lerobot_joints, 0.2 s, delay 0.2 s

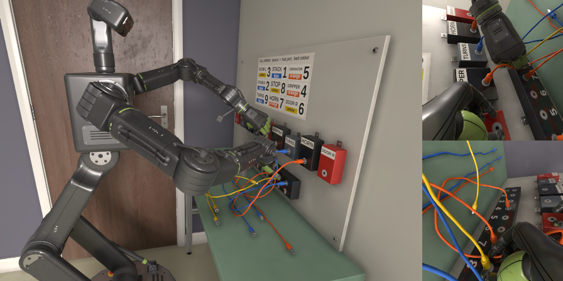R joints 58 40 -66 82 82 -37 -77, 626 -144 109, 67 1 -74, -1 100 0, 11, tips 15 28 124, 15 66 126, 6 43 74, -10 40 66, -22 39 59. L joints 110 14 -121 85 63 -33 10, 629 -5 232, 60 26 -76, -34 94 6, 11, tips 15 -28 124, 15 -64 125, 7 -44 74, -10 -40 67, -22 -40 59. Torso joints 447. Base. Camera 176 -890 497, 23 93 -29, 97 -24 2
{"right_j1.pos": 58.5, "right_j2.pos": 40.1, "right_j3.pos": -66.0, "right_j4.pos": 82.1, "right_j5.pos": 82.2, "right_j6.pos": -37.1, "right_j7.pos": -76.5, "right_grip.pos": 12, "right_thumb_x.pos": 14.8, "right_thumb_y.pos": 28.4, "right_thumb_z.pos": 124.2, "right_index_x.pos": 15.4, "right_index_y.pos": 65.6, "right_index_z.pos": 125.5, "right_middle_x.pos": 6.3, "right_middle_y.pos": 43.3, "right_middle_z.pos": 73.9, "right_ring_x.pos": -10.1, "right_ring_y.pos": 40.2, "right_ring_z.pos": 65.9, "right_little_x.pos": -21.5, "right_little_y.pos": 39.2, "right_little_z.pos": 59.2, "left_j1.pos": 109.7, "left_j2.pos": 13.8, "left_j3.pos": -120.5, "left_j4.pos": 84.6, "left_j5.pos": 62.9, "left_j6.pos": -33.3, "left_j7.pos": 10.2, "left_grip.pos": 11, "left_thumb_x.pos": 14.6, "left_thumb_y.pos": -28.1, "left_thumb_z.pos": 124.5, "left_index_x.pos": 15.1, "left_index_y.pos": -63.8, "left_index_z.pos": 125.0, "left_middle_x.pos": 6.6, "left_middle_y.pos": -43.6, "left_middle_z.pos": 74.5, "left_ring_x.pos": -10.4, "left_ring_y.pos": -39.9, "left_ring_z.pos": 66.6, "left_little_x.pos": -21.8, "left_little_y.pos": -39.5, "left_little_z.pos": 59.5, "t1.pos": 446.5, "forward.pos": 0.0, "left.pos": 0.0, "turn_left.pos": 0.0}

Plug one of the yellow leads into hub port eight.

{"right_j1.pos": 58.5, "right_j2.pos": 41.6, "right_j3.pos": -66.0, "right_j4.pos": 84.8, "right_j5.pos": 81.1, "right_j6.pos": -37.7, "right_j7.pos": -74.2, "right_grip.pos": 11, "right_thumb_x.pos": 14.9, "right_thumb_y.pos": 28.0, "right_thumb_z.pos": 124.3, "right_index_x.pos": 15.2, "right_index_y.pos": 65.6, "right_index_z.pos": 125.4, "right_middle_x.pos": 5.9, "right_middle_y.pos": 43.6, "right_middle_z.pos": 73.8, "right_ring_x.pos": -10.1, "right_ring_y.pos": 40.2, "right_ring_z.pos": 65.8, "right_little_x.pos": -21.3, "right_little_y.pos": 39.2, "right_little_z.pos": 59.2, "left_j1.pos": 110.5, "left_j2.pos": 14.7, "left_j3.pos": -120.0, "left_j4.pos": 87.1, "left_j5.pos": 61.3, "left_j6.pos": -34.7, "left_j7.pos": 12.2, "left_grip.pos": 14, "left_thumb_x.pos": 14.6, "left_thumb_y.pos": -28.0, "left_thumb_z.pos": 124.3, "left_index_x.pos": 13.1, "left_index_y.pos": -70.0, "left_index_z.pos": 126.1, "left_middle_x.pos": 6.5, "left_middle_y.pos": -43.6, "left_middle_z.pos": 74.6, "left_ring_x.pos": -10.4, "left_ring_y.pos": -39.8, "left_ring_z.pos": 66.5, "left_little_x.pos": -21.5, "left_little_y.pos": -39.5, "left_little_z.pos": 59.2, "t1.pos": 446.5, "forward.pos": 0.1, "left.pos": 0.0, "turn_left.pos": 0.0}
